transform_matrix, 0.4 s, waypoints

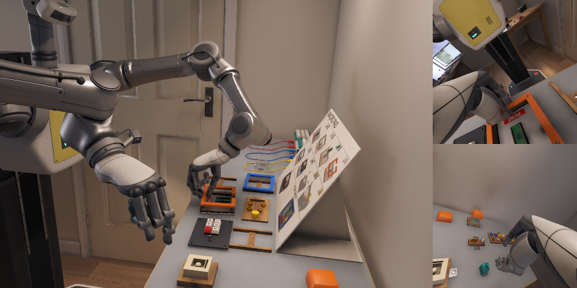R 531 -432 163, 31 -13 -94, 77 -55 32, 19, tips 15 26 134, 16 76 136, 7 47 80, -11 44 71. L 520 -4 39, -2 0 -100, 99 15 -2, 6, tips 17 -38 134, 26 -60 136, 7 -61 135, -11 -46 60. Base. Camera 708 -917 481, -16 94 -30, 98 18 2
right matrix: 0.563 0.768 0.305 0.531 0.823 -0.554 -0.125 -0.432 0.073 0.322 -0.944 0.163; gripper: 0.019; thumb: 0.015 0.026 0.134; index: 0.016 0.076 0.136; middle: 0.007 0.047 0.080; ring: -0.011 0.044 0.071
left matrix: -0.148 0.989 -0.024 0.520 0.989 0.148 0.001 -0.004 0.004 -0.023 -1.000 0.039; gripper: 0.006; thumb: 0.017 -0.038 0.134; index: 0.026 -0.060 0.136; middle: 0.007 -0.061 0.135; ring: -0.011 -0.046 0.060
base: 0.000 0.000 0.000

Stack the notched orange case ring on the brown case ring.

right thumb: 0.015 0.025 0.134; index: 0.016 0.076 0.135; middle: 0.006 0.047 0.080
left matrix: -0.143 0.990 -0.013 0.520 0.990 0.143 0.002 -0.005 0.004 -0.013 -1.000 0.032; gripper: 0.000; thumb: 0.018 -0.060 0.125; index: 0.023 -0.048 0.131; middle: 0.006 -0.052 0.130
